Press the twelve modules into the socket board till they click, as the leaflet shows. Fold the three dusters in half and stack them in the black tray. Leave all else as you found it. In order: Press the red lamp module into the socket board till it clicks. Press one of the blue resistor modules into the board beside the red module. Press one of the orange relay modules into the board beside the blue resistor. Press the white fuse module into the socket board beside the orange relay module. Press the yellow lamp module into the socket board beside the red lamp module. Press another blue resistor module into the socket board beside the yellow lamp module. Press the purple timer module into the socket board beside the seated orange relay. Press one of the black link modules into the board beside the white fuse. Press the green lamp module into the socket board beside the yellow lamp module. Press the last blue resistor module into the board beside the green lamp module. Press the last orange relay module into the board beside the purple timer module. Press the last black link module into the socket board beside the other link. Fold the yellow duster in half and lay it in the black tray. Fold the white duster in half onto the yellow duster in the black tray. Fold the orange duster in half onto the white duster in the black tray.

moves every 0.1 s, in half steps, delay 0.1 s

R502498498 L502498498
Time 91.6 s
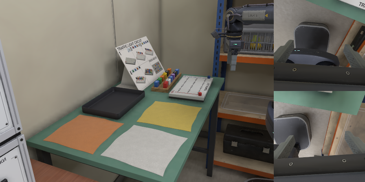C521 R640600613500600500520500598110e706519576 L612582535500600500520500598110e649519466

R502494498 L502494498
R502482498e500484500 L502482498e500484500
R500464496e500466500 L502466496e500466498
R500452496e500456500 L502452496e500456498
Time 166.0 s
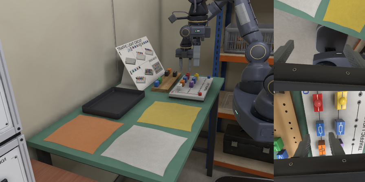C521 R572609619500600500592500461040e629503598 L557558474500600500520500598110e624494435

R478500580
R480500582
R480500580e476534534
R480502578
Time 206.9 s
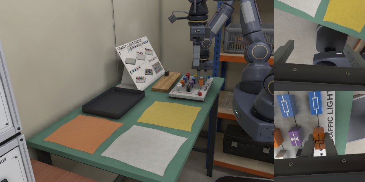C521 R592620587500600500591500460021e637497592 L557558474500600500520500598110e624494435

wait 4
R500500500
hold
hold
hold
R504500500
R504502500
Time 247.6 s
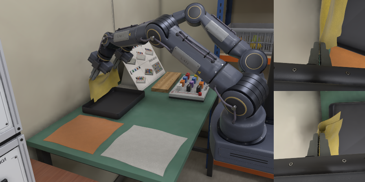C521 R468592586448582525573558464002e573523556 L445592541449582525574557464002e526528468

hold
hold
R502496496
hold
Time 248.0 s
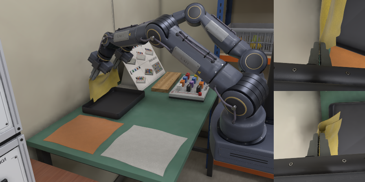C521 R468593586448582525573558464002e573523556 L445592541449582525574557464002e526528468

hold
hold
hold
hold
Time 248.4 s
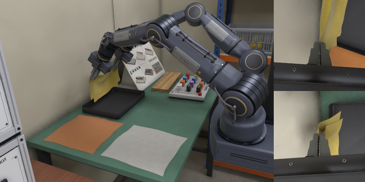C521 R468592586448582525573558464002e573523556 L445593541449582525574557464002e526528468

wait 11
R500502500 L500502500
R496506502 L496506502
R494512503 L494510501
R490514503 L492514503
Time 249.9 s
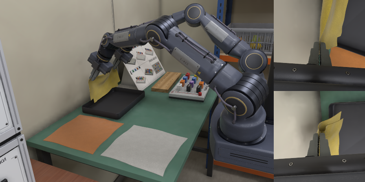C521 R467593586448582525574558464002e573524556 L445594542449582525574557464002e526529469

R488518503 L488518503
R485522505 L485522505
R483526506 L483528506
R483530508 L483530508
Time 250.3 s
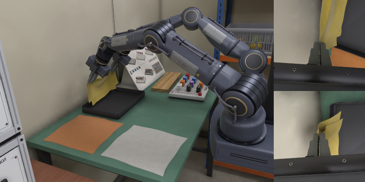C521 R464599587448582525574558464002e568529557 L441599543449582525574557464002e524535472

R485532507 L485532507
R490532503 L490532503
R502532496 L502532496
R515530491 L515530489
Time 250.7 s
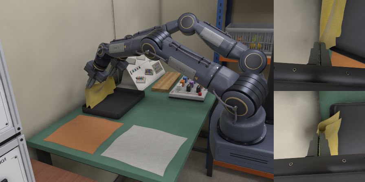C521 R461605588448582525574558464002e566534557 L439605544449582525574557464002e522540473

R525526489 L525526487
R530524485 L528522485
R530524485 L530524485
R530522485 L530524485
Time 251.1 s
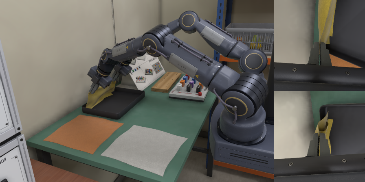C521 R466611586448582525573558464002e567532557 L443611542448582525574557464002e523537472

R530524485 L530524485
R530522485 L530520485
R530522485 L532522485
R532520485 L532522485
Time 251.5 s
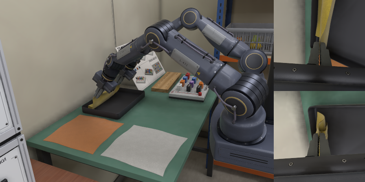C521 R472616583448582525573558464002e569528555 L449616539448582525574557464002e525532471

R532522485e505492494 L532520485
R532520485e503492494 L532520483
R532522483 L532522483
R532522483 L530522485
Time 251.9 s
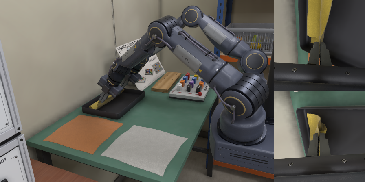C521 R478621580448582525573558464002e570525553 L456621536448582525574557464002e528529472

R530522485 L530522485
R528520485 L530520485
R527518487 L528518485
R525516487 L525516487
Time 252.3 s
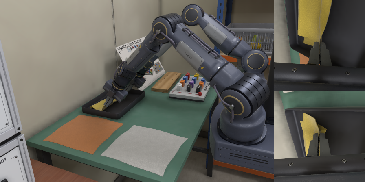C521 R484626577448582525573558464002e569523549 L462626533449582525574557464002e532526474

R521514490 L523516490
R519512492500502498500 L517512492
R515508491 L513508493
R511506493500500500500 L511506493
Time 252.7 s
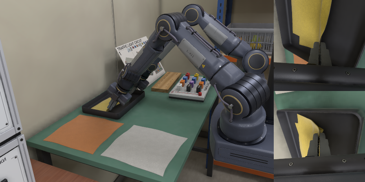C521 R488629575449582525574557464002e568522545 L465629531448582525574557464002e535526477

hold
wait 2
L502498498
hold
R502500498498500496500
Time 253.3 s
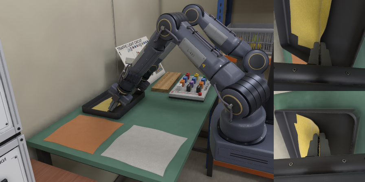C521 R489630575448582525574557464002e568522544 L467630530449582525574557464002e536525478

R504502498495500489500
R504502498492500483500
R504504498490500479500
R506504497489500475500
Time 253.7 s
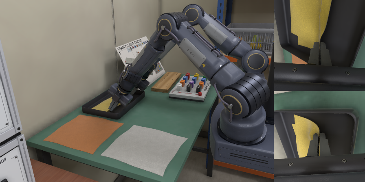C521 R489630575456587522578549462002e570524552 L467630530449582525574557464002e536525478

R507504495487500475500e501534548
R505502494487500475500
R506504497487500475500
R506504497487500473500
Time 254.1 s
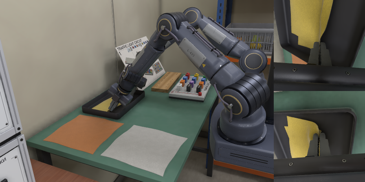C521 R490631574471594515585533459002e570529559 L467630531449582525574557464002e536525478

R507502495487500473500
R506502497487500475500
R506504497489500475500
R506504497490500479500
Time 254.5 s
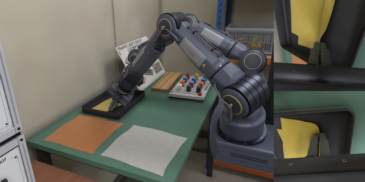C521 R491632574491600504589510456002e565539561 L467630530449582525574557464002e537525478

R506504497493500485514
hold
hold
hold
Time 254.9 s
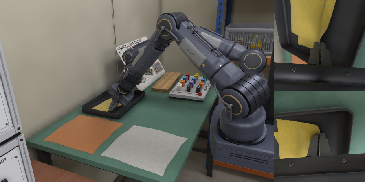C521 R492632574500600500590500456002e563542561 L467630531449582525574557464002e537525478

hold
hold
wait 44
R500496498
R498492500
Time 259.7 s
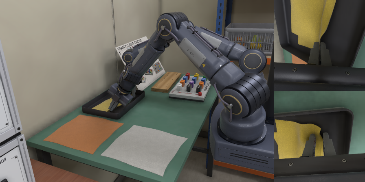C521 R492633574500600500590500456016e563543561 L467630531449582525574557464002e537525478

R494488503
R485488507
R479492508
R481496506
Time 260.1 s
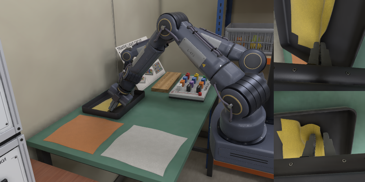C521 R489631575500600500590500456016e562544560 L467630530449582525574557464002e537525478

R485498507
hold
R498498500
hold
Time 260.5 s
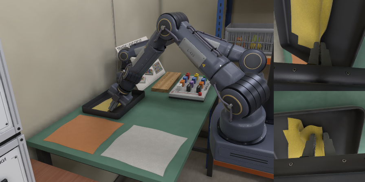C521 R486631576500600500590500456016e560548559 L467630531449582525574557464002e537525478

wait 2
R500490496500500500514
R497482494500500500528
R497482494
hold
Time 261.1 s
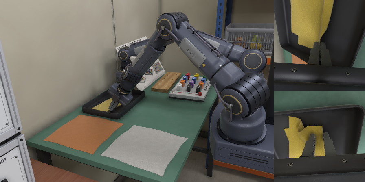C521 R486629576500600500590500456025e560548559 L467630531449582525574557464002e537525478

hold
R502500500
R502504500
R502508498
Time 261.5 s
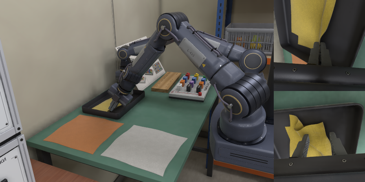C521 R486628575500600500590500456044e560548558 L467630531449582525574557464002e537525478

R502512498
R502516498
R502516498
R502514498
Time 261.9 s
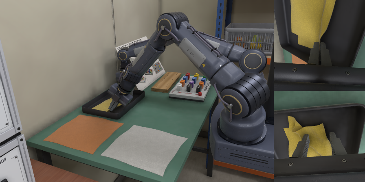C521 R486631575500600500590500456044e559549558 L467630530449582525574557464002e537525478

R502512498
R502510498
hold
R504502498
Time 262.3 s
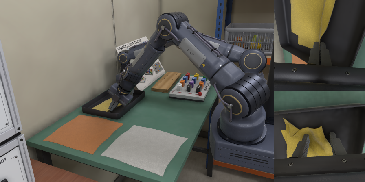C521 R486634575500600500590500456044e559551559 L467630530449582525574557464002e537525478

hold
hold
hold
hold
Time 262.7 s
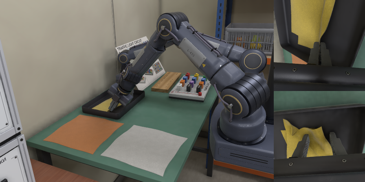C521 R486634575499600500590501456044e559550559 L467630530449582525574557464002e537525478

R502502498500500498493
hold
hold
R504502498500500500500
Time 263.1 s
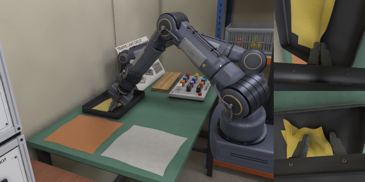C521 R485634575500600500590500456039e559551558 L467630530449582525574557464002e536525478

R504502498
hold
hold
R504502498500500498493
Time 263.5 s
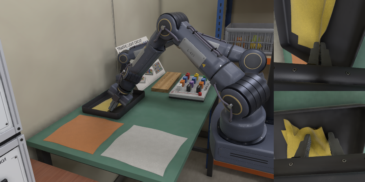C521 R485634575499600500590501456038e559550559 L467630530449582525574557464002e537525478

hold
hold
hold
R504502498498500500494
hold
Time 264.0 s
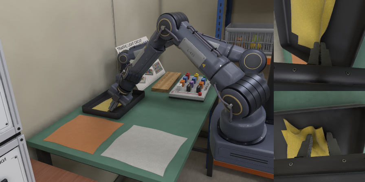C521 R485634575499600501590501456025e559551559 L467630530449582525574557464002e537525478

hold
R504502496500500498500
R504502496500500498494
hold
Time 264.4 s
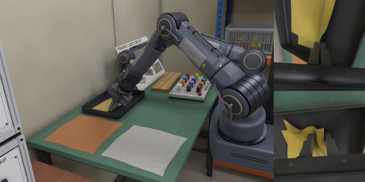C521 R485634575499600500590501456025e559551559 L467630530449582525574557464002e537525478

hold
hold
R504502498500500498493
hold
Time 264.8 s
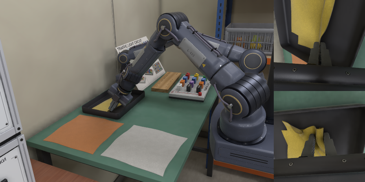C521 R485634575499600500590501456013e559551559 L467630530449582525574557464002e537525478

hold
hold
R504502496500500500495
hold
hold
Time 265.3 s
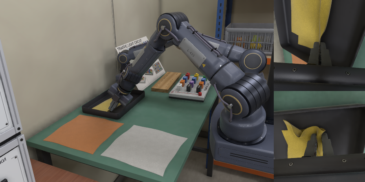C521 R485634575499600500590501456011e559550558 L467630530449582525574557464002e537525478

hold
R504502496498500498494
R504502496498500498494
hold
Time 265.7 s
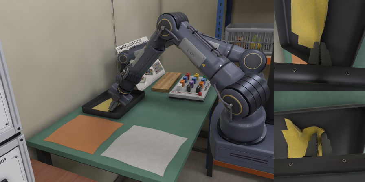C521 R485634575500600500590501456008e559551558 L467630530449582525574557464002e537525478

R504504498500500500500
hold
hold
R504494498500500500500 L500492500
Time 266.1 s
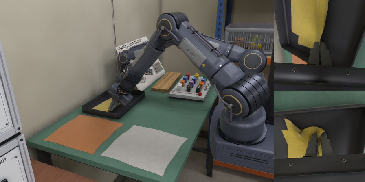C521 R485634575499600500590501456008e559551559 L467630530449582525574557464002e537525478

R504484498502500502500 L498482502500500498500
R502470498503500506500 L496470502498500496500
R500458498505500509500 L494462501497500494500
R500446500505500511500 L494454503497500492500
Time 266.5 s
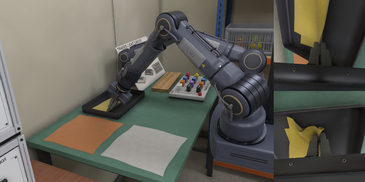C521 R486631576497600501590503456004e560547559 L466627531450583524575556464002e535524475

R500442500505500513500 L492452503497500492500
R500442500505500513500e523460506 L492450501497500492500
R500442498505500511500 L496450502495500491500
R504442498505500511500 L500448500495500491500
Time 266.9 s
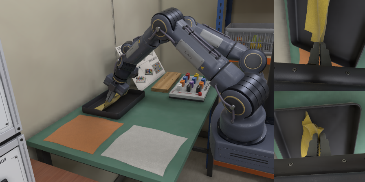C521 R485619576488599506589513457004e567535559 L464616532456587522578549462002e530522466

R506442497505500513500 L504448498497500492500
R511444495507500513500 L508450497497500492500
R513444495507500511500 L509450495497500492500
R517444494505500511500 L513452493495500491500
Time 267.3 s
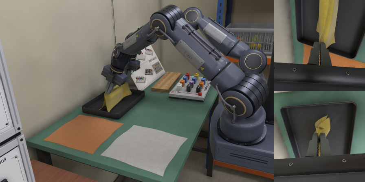C521 R486608575481598509588521457004e572527559 L464607532460590519581544461002e530520463

R517446494505500511500 L515450491495500491500
R517450492505500511500 L515454491495500491500
R515454493505500511500 L513458493497500492500
R511466495503500508500 L509468495499500494500
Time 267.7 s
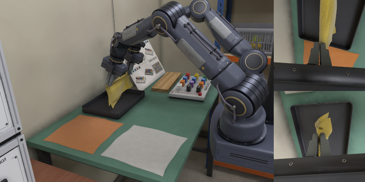C521 R489597574473595513586530458004e579518557 L467597530466593516583538459002e531517461

R508474497 L507476495498500496500
R504486496502500502500
L502496498
hold
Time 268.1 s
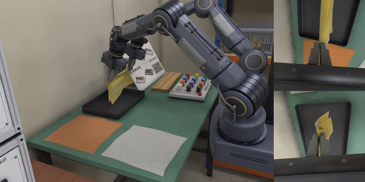C521 R490592573469594515585534459004e583514556 L468592530469594515584534459002e532516460

hold
hold
hold
hold
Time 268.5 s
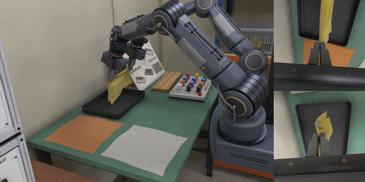C521 R490592573469594515585534459004e583514556 L468592530469594515584534459002e532516460

hold
hold
hold
hold
